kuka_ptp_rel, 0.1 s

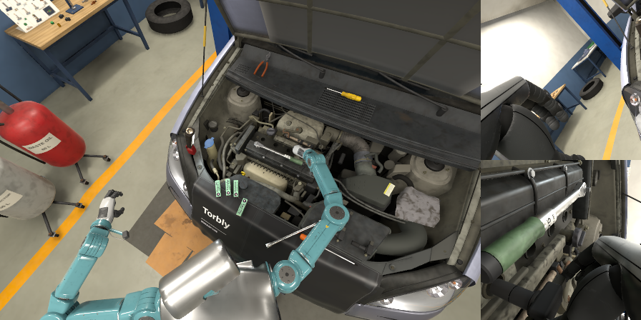R joints 96 62 -92 61 98 -27 -72, 704 -541 888, 53 -52 -67, 65 75 -6, 37, tips 16 9 125, 15 77 125, 6 45 63. L joints -24 90 69 133 65 -65 48, 501 360 1119, 50 0 -87, -87 0 -50, 46, tips 15 -16 124, 21 -77 125, 4 -77 125. Torso joints 205. Base. Camera 102 -139 2006, 48 -3 -88, -19 -98 -7

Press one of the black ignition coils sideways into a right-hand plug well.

R: PTP_REL {A1 -0.37, A2 -0.12, A3 0.11, A4 -0.18, A5 0.13, A6 0.26, A7 -0.20}
R: GRIP(22.0)
L: GRIP(45.8)
